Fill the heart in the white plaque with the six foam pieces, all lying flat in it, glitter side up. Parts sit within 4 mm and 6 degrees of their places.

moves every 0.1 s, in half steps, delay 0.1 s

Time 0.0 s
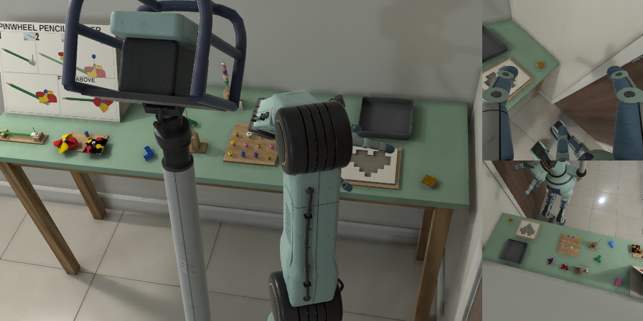C547 R544746477580560507507502400142t500418647i571541647m429541647e513656405

hold
B500501500
B501504501
B503508503
B505512504
B506515505
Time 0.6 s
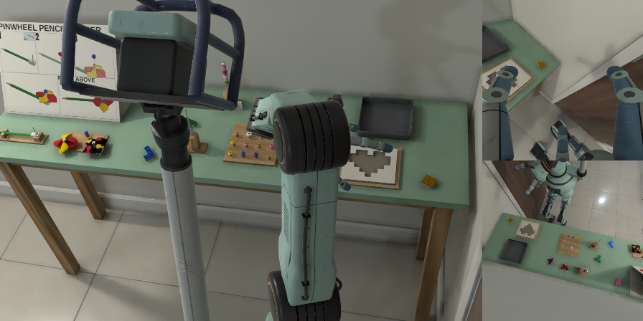C547 R543746478580560507508502400142t500418647i571541647m429541647e512656407

B508519506
B509522506
B510526507
B510528509
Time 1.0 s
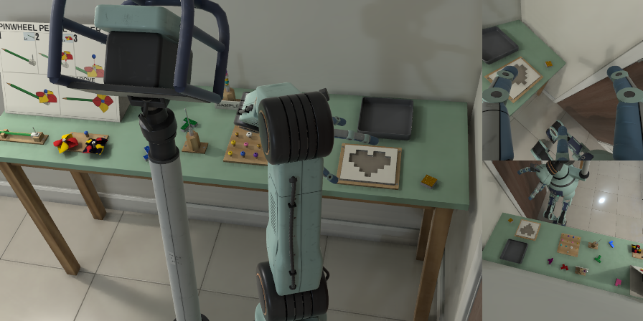C547 R536746485579560509509502400142t500418647i571541647m429541647e506656413

B512531510
B513533510
B513535510
B513536511
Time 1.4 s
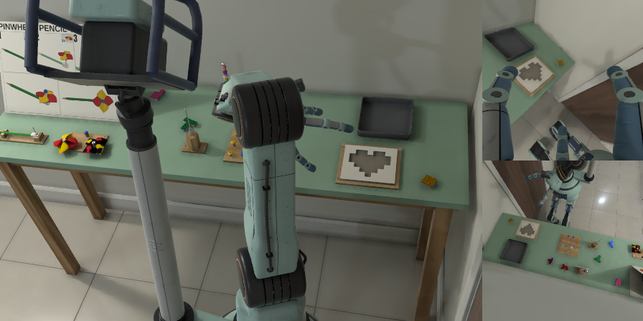C547 R523746496579560511512502401142t500418647i571541647m429541647e495656423

B514537512
B515538512
B515538512
B514539512
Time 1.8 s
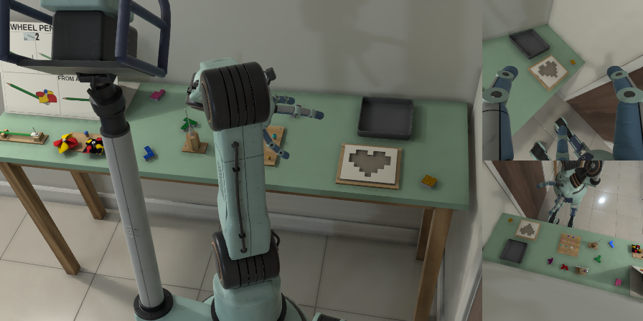C547 R507746508579560514516502401142t500418647i571541647m429541647e482656434

B514539512
B514537511
B514535511
B513533510
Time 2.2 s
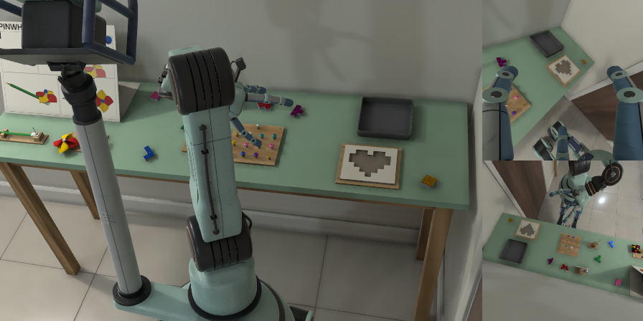C547 R490746520578560517519502402142t500418647i571541647m429541647e468656446

B512532510
B511530509
B510527508
B509524507
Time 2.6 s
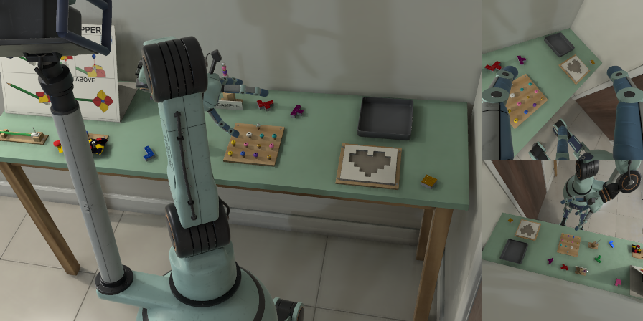C547 R476746530578560519522502403142t500418647i571541647m429541647e456656455

B508521506
B507517505
B505513505
B504510503
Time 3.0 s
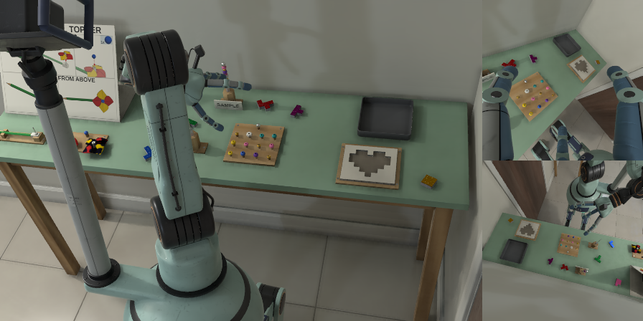C547 R466746537577560520524502403142t500418647i571541647m429541647e448656461

B502506502
hold
hold
hold
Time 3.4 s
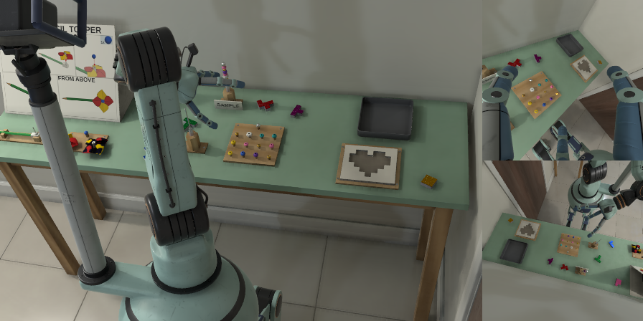C547 R463746539577560521525502403142t500418647i571541647m429541647e445656463

hold
Rt500501500i499500500m501500500
R503502503500504503500t500512500i490494500m510494500
R507506507497512508500
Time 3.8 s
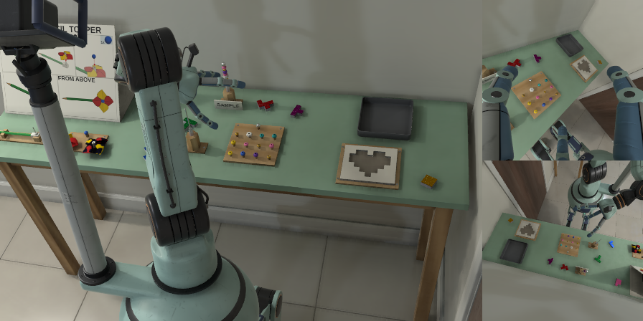C547 R463746538577560521525502403142t500418647i571541647m429541647e445656463

R517514520494532520500t500511499i491495499m509495499
R525526534492550532500t500507499i491495499m509495499
R537540553496562542500t500506500i490495500m510495500
R548554567502570548500t500505500i490494500m510494500
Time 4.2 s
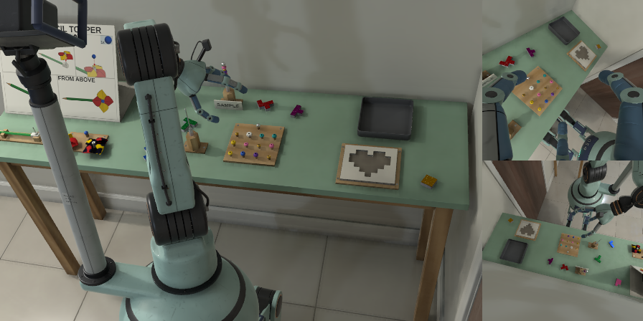C547 R467750542570571501502500400119t500432646i558534647m441534647e443657471

R559568579510570548500t500506500i489494500m511494500
R569578586519566546500t500507500i490494500m510494500
R579578582523558539500t500508500i490494500m510494500
R585578574525552532500t500508500i490494500m510494500
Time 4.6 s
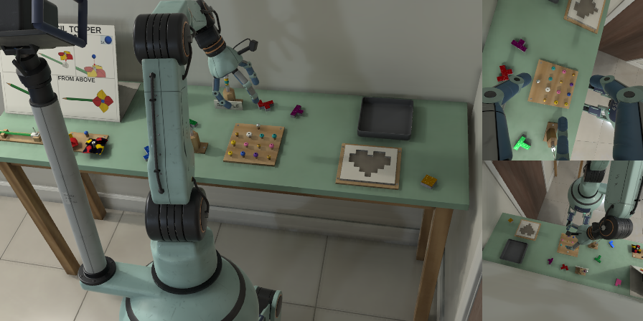C547 R478765557534591479451498413095t500440646i546527647m454527647e448667494

R591576568525548526500t500508500i490494500m510494500
R595572564526544522500t500509500i490494500m510494500
R591562551527536516500t500510500i490494500m510494500
R580550537522528512500t500512500i490494500m510494500
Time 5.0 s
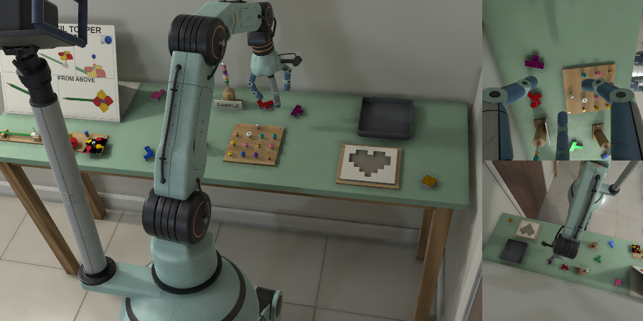C547 R497781573507599488423498437071t500450647i535520647m465520647e462681508

R552532522515518507500t500512500i494497500m506497500
R528518512508510503500t500512500i496497500m505498500
R510506504506504500500t500512500i497498500m503498500
Rt500503499i494497498m506496498
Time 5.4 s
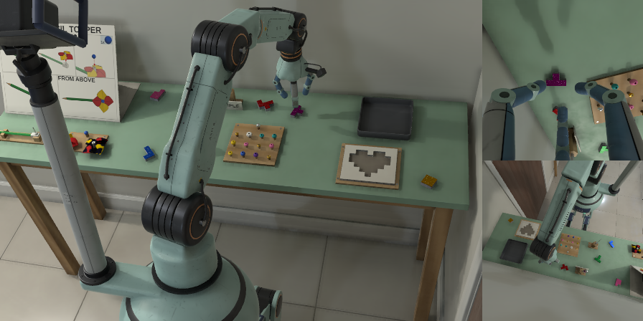C547 R510789579500600499414499449048t500464647i526515647m474515647e471688512

Rt500512496i481489492m519489492
Rt500504499i495497498m505497498
Rt500512497i489494495m511494495
R499508501t500497502i507504504m493504504
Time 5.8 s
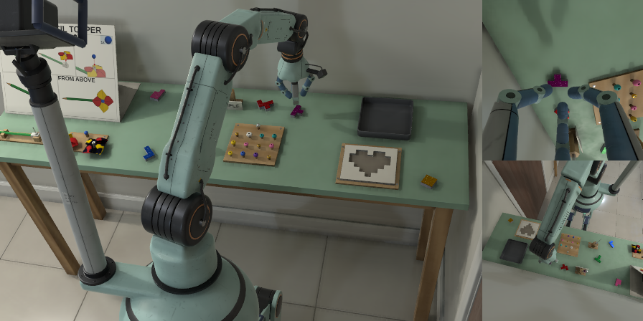C547 R510790579500600500414500450021t500475644i514508642m487508642e471687511

R500520506t500497502i509505504m491505504
R501538510
R501548513
R501544510
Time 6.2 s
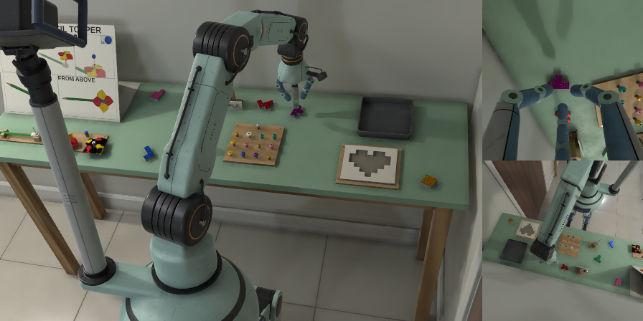C547 R510794580500600500414500450033t500474646i521512646m479512646e472690513

R501534507
R501530501
R500526500
R500518500
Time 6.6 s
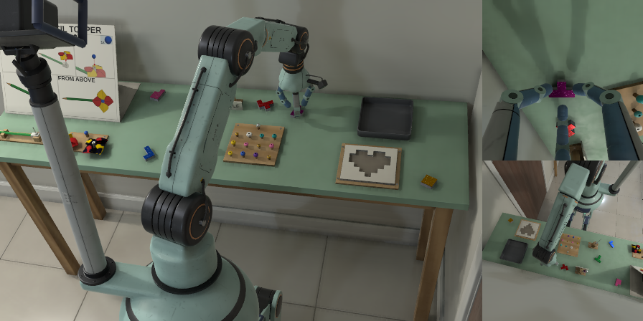C547 R510802582500600500414500449037t500473646i523513647m477513647e473695516

R500510500499500499500
R500506500
R500502500500500500500
hold
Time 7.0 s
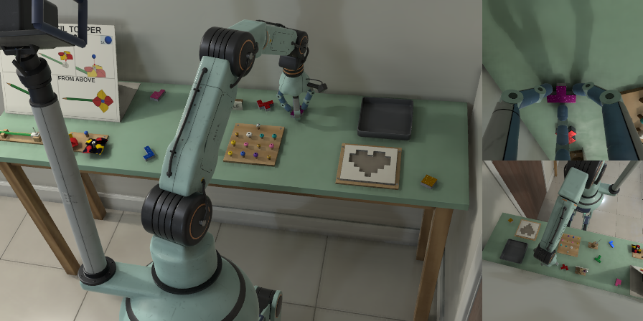C547 R510805582500600499414500450037t500473646i523513647m477513647e474696517

Rt500505500i496498500m504498500
hold
Rt500505500i496498500m504498500
Rt500505500i496497500m504497500
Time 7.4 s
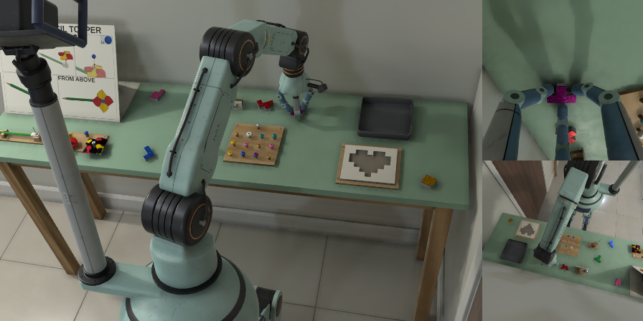C547 R510805582500600500414500449031t500477646i521512647m479512647e474696517

Rt500505500i496497500m504497500
Rt500501500i498499500m502499500
Rt500500499i498499499m502499499
R500494500
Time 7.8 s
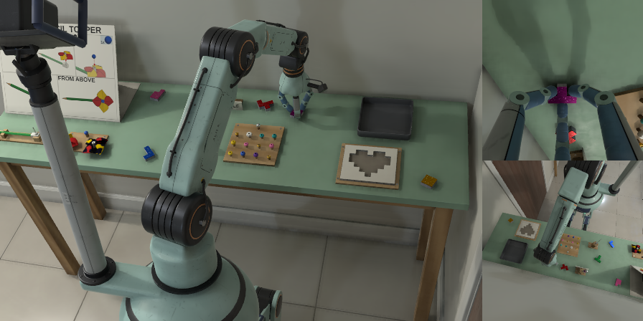C547 R510805582500600500414500450022t500481647i517509647m483510647e474696517

R500488500t500502500m502499499
R500478500
R500474500
R500476500i499500500
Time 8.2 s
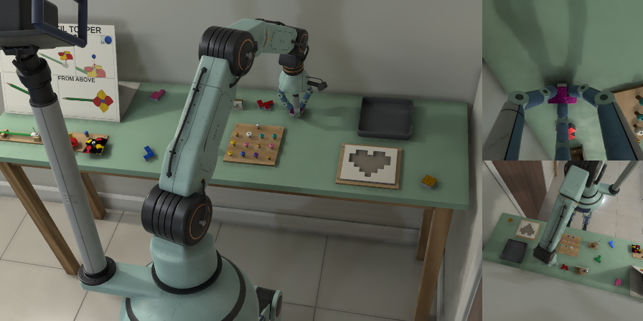C547 R510802582500600500414500450022t500481646i517509646m483510646e473695517

R500482500
R500488500
hold
hold
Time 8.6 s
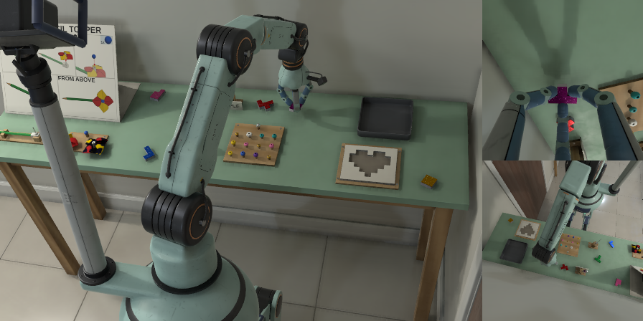C547 R510798582500600500414500450021t500482647i516509646m483510646e473693515

hold
R503492497504502499500
R506484489511506495500i499501500
R520480466529518484500
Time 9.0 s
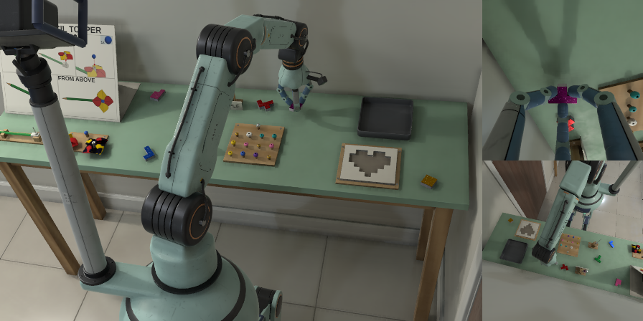C547 R510798581501600501413501450021t500482647i516509646m483510646e472692515

R535478441543530475500
R548478417547542474500i499500500
R560486404540550478500
R566494401524552491500
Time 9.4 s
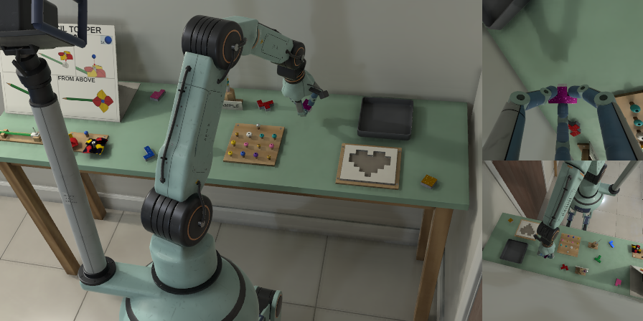C547 R518793570519595526407526473021t500482647i516509646m483510646e468677501

R567500402511552503500
R570502402507554507500
R570502399507554507500
R570500399507554507500
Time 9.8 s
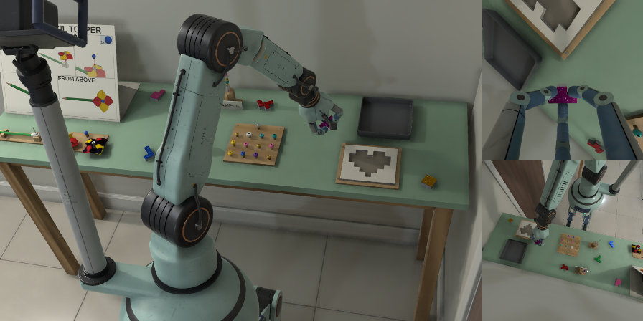C547 R532792549532591528405529515021t500482647i516509646m483510646e469671491

R571502401504554510500
R571510404491556525500
R568516412482554542500
R555520433478542546500
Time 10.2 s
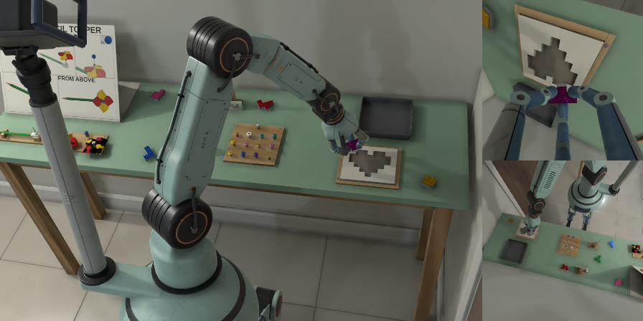C547 R547793527531594515417518553021t500482647i515509646m483510646e476671487

R538522455479530542500
R520520478487516527500
R507514493494506511500
R500508500
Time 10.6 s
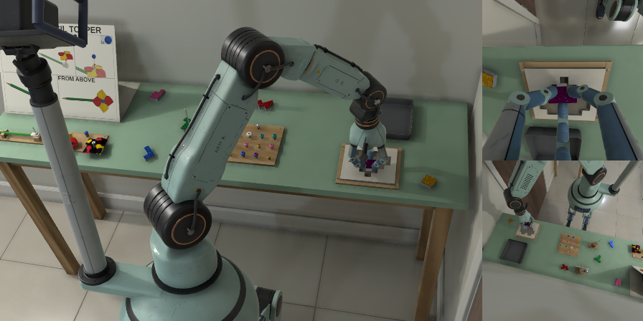C547 R555798515504600499429504570021t500482647i515509646m483510646e490680488

R500506500
hold
hold
hold
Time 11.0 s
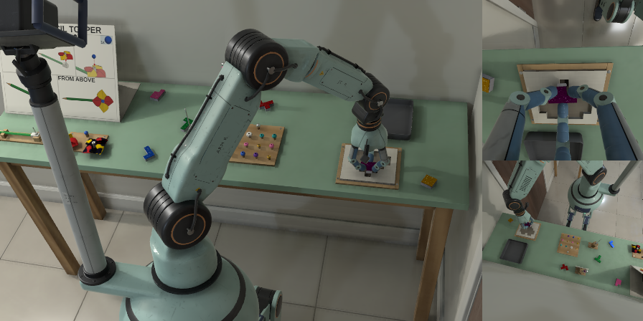C547 R555799515503600498429504570020t500482647i515509646m483510646e491681489

R497502503500504500500
R494506503499506501500
R496512501499504501500
R500514500
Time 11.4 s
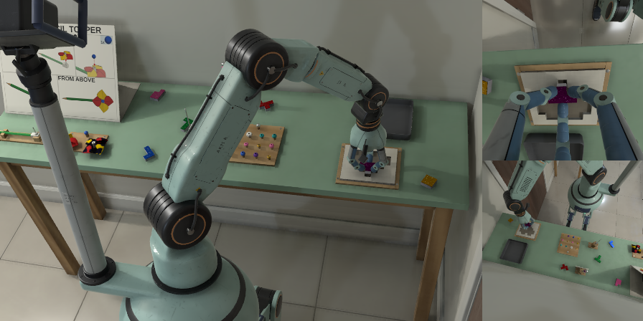C547 R554800516502600497431504572020t500482647i515509646m483510646e491682489

R500512500
hold
R499504499
hold
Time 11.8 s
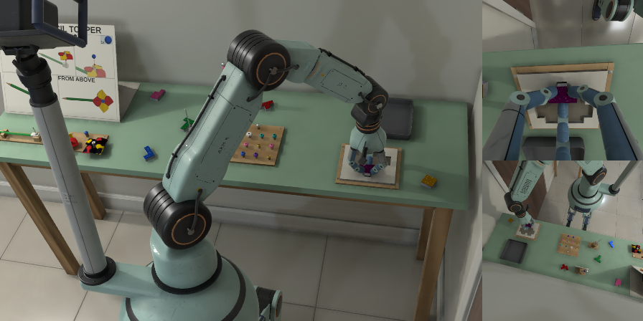C547 R554802516502600497431504572020t500482647i515509646m483510646e492683490

R500502500
hold
hold
hold
hold
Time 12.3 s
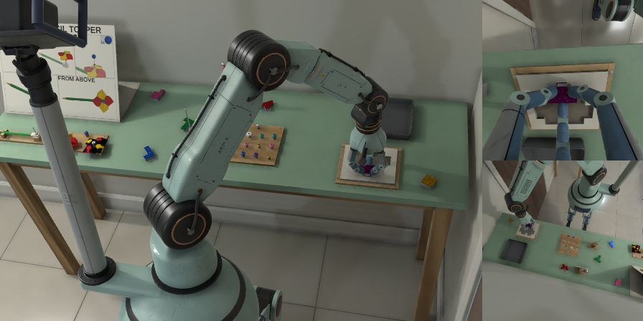C547 R554802516502600497431504572021t500482647i515509646m483510646e492683490

R501500499
hold
Rm501499500
Rm501500500
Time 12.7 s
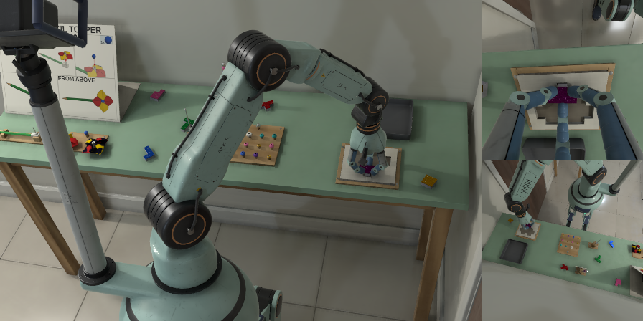C547 R554802515502600497431504572021t500482647i516509646m483510647e492683490

Rt500499500i501501500m499501500
Rt500496500i503502500m498502500
Rt500494500i505503500m496502500
Rt500494500m496502500
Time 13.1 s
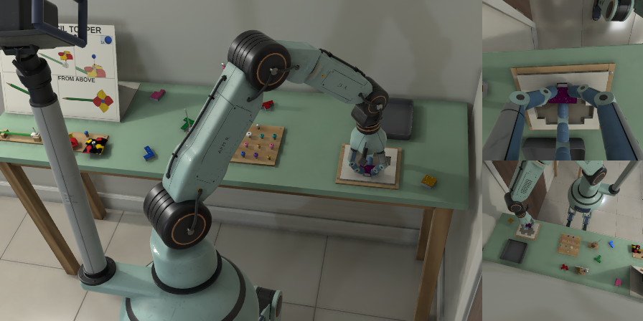C547 R554802515502600497431504572023t500481647i517509646m482511647e492683490

Rm498501500
Ri502501500
hold
R500496500
R500490500
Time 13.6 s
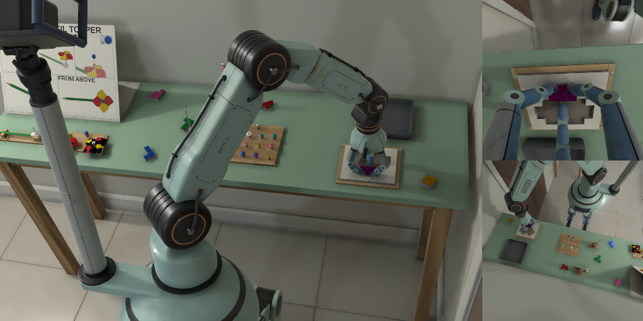C547 R554802515502600497431504572033t500475647i521512646m479513647e492683490

R500486500
R500486500
hold
hold
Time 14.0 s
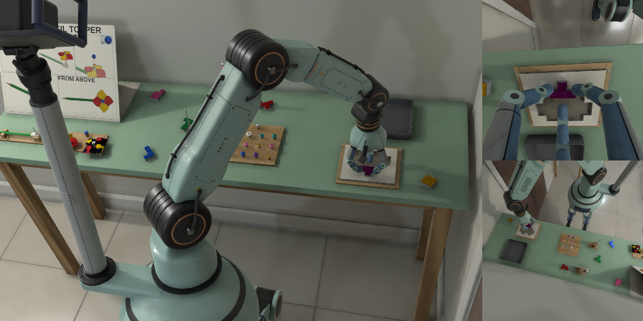C547 R554800515502600497431504572033t500475647i521512646m479513647e491682489

hold
R504488499503500494500
R511476495507500485500t500494500i505503500m495503500
R534472487513502468500t500492500i507504500m493504500
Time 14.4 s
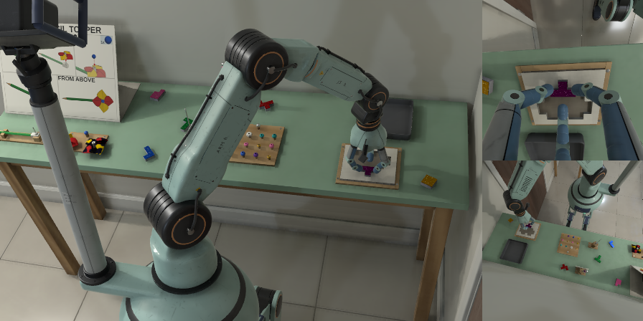C547 R555798515504600498431504572033t500475647i521512646m479513647e490681489

R563474479518504455500
R588482471515508461500t500497500
R600492468509512478500
R608504468500514506500
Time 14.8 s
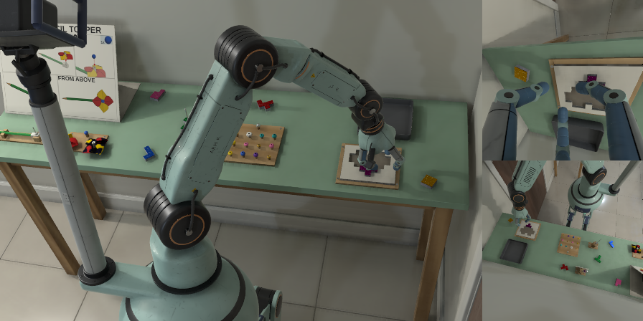C547 R567793511530595508436514575048t500467647i528516646m472516647e487676484

R608512471494512528500
R591522476491510542500
R564528483491506545500
R533524491495502530500
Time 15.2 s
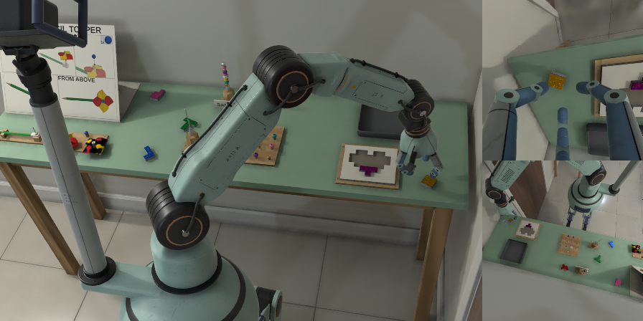C547 R589796505514599503441506581049t500467647i528516646m472517647e506692482

R510514496498500513500
R500504500
hold
hold
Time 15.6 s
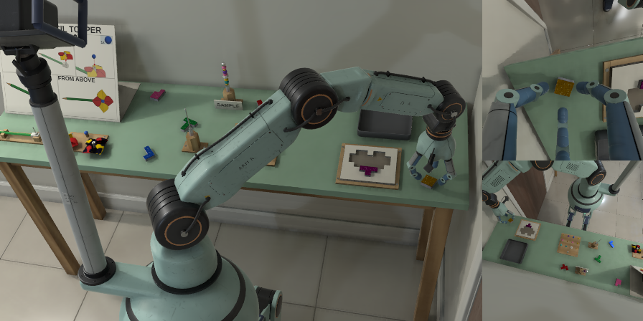C547 R593799503499600500442500581049t500467647i528516646m472517647e515704482

hold
R497502500
R494506500499502499500
R493510498
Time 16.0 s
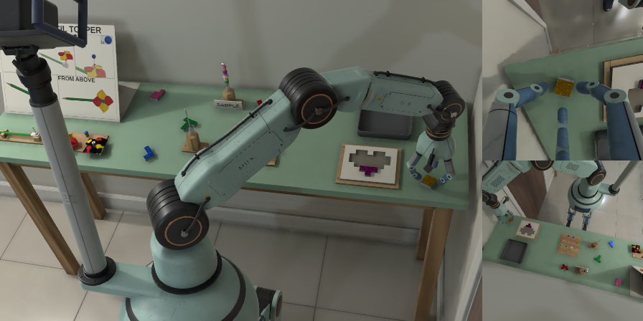C547 R593799503500600500442500581049t500467647i528516646m472517647e515704482

R493514498
R497518500
R499522501
R500520500
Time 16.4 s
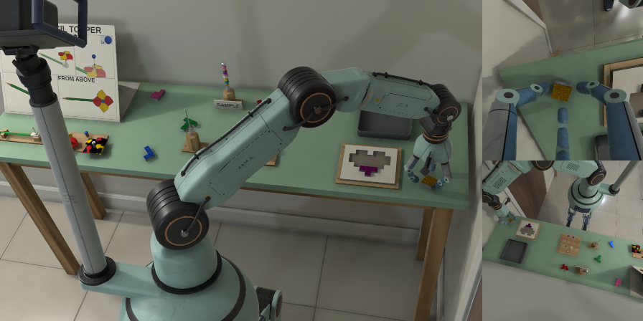C547 R591802503500600499442501582049t500467647i528516646m472517647e515704482

R500512500
hold
hold
R500500500t500505500i496498500m505497500
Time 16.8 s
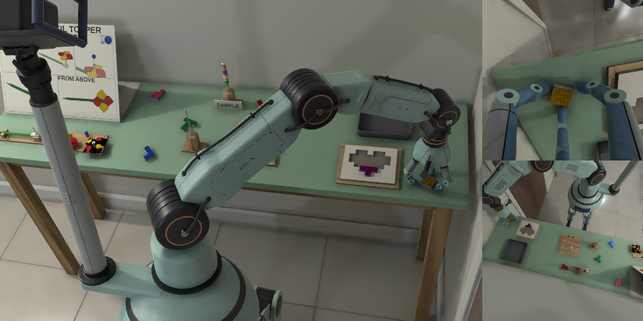C547 R591805503500600499442501582049t500467647i528516646m472517647e515705483

hold
Rt500505500i496498500m505497500
Rt500505500i496498500m505497500
Rt500505500i496498500
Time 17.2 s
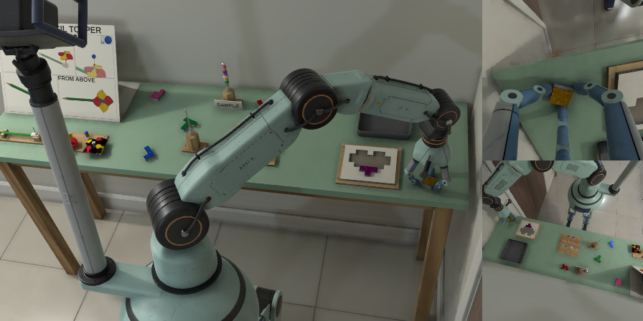C547 R591805503500600499442501582039t500473647i525514646m477514647e515705483

Ri496498500
Rt500501500i499499500m502499499
Rt500500499
hold
R500494500
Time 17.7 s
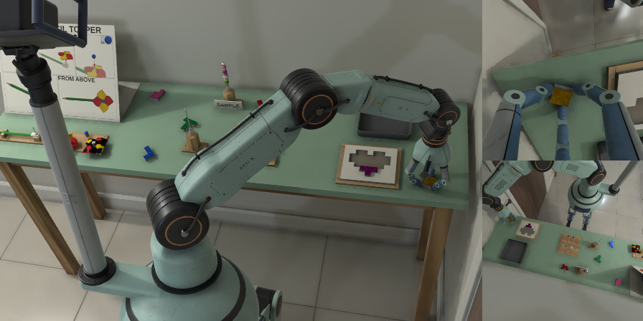C547 R591805503500600499442501582035t500475647i523513647m479513647e515705483

R500488500
R500480500i499500499
R499474499m501499500
R499476499
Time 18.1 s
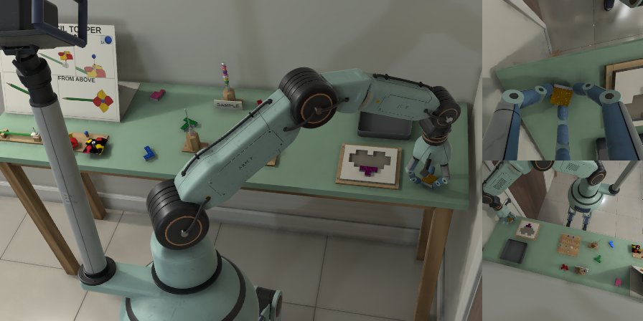C547 R591803503500600499442501582035t500474646i523513647m479513647e515704482

R500480500
hold
hold
R500500500
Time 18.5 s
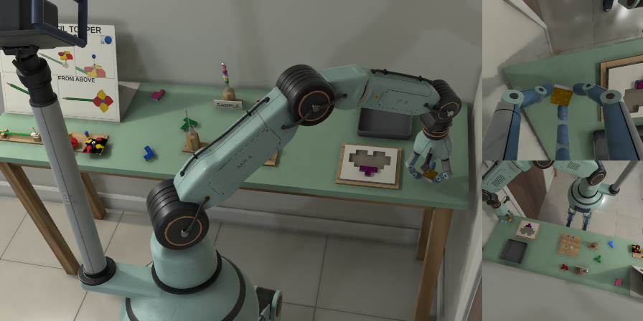C547 R591798503500600499442501582035t500474646i523514646m478512647e514702482

hold
R500498500501500499500
R497492503501500496500i499499500
R489484505503498489500
R467480521506492472500
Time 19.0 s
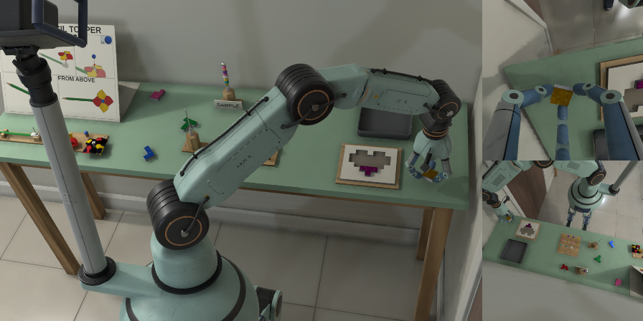C547 R591798503502600500442501582035t500474646i523514646m478512647e513700482

R444478534509484458500
R423480547508476456500
R411488555505470462500
R408496560500470480500
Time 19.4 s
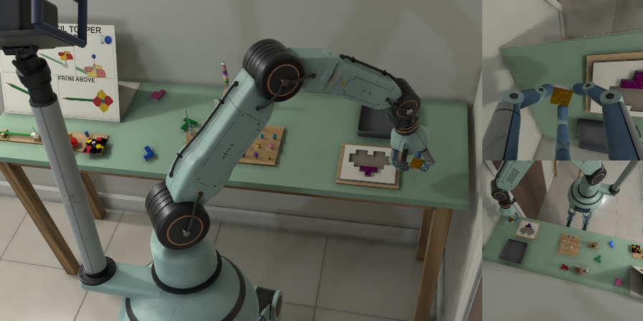C547 R581793511527596507435513575035t500474646i523513647m479512647e496683484

R411500561496470501500
R415508559488472522500
R423514558482474539500
R440518547481478543500m501500499
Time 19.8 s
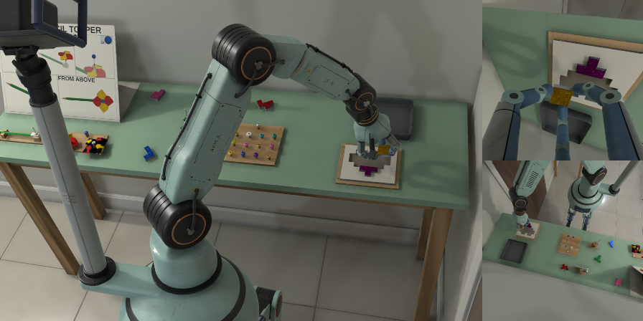C547 R562793524528596511420516558035t500474646i523513647m479512647e485677488

R460522533482484539500
R480520517488492525500
R494518506494498511500
R500512500
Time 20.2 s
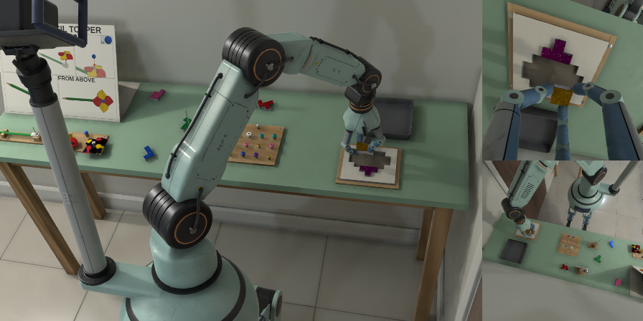C547 R551797531501600501412501547035t500474646i523513647m479513646e490684494

R500508500
hold
hold
hold
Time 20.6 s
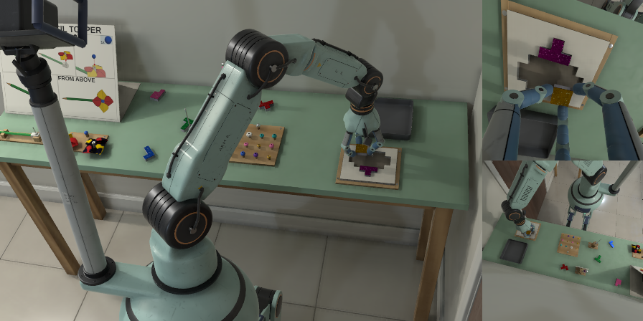C547 R551799531500600500412500547035t500474646i523513647m479513646e491685495

R501502499497502503500
R501506499494502506500
R501514499
R500516500
R500512500
